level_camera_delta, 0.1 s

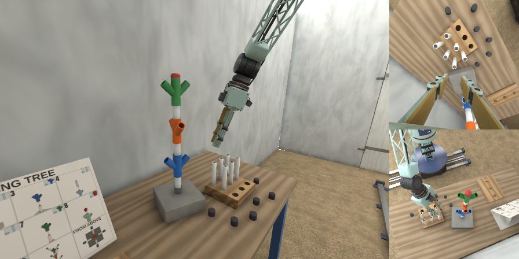R 102 262 773, -33 94 -2, 3 -1 -100, 44. Camera 534, 0 27 96, 100 -1 0

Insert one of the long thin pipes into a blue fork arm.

R497552502501497504500
